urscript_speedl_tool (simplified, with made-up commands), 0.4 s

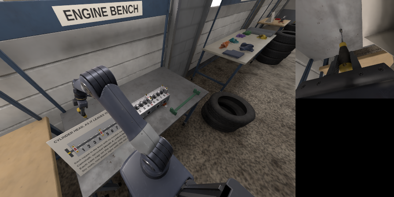R -472 589 401, -31 92 -26, 64 -1 -77, 32. Base. Head -40 48. Camera 778, 0 74 67, 100 0 0

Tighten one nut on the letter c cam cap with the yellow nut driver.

speedl(in_tool([-0.002, 0.000, 0.005, 0.01, 0.79, 0.00]), a=5)
rq_move(188)
set_base([0.000, 0.000, 0.000])
set_head([0.00, 0.00])
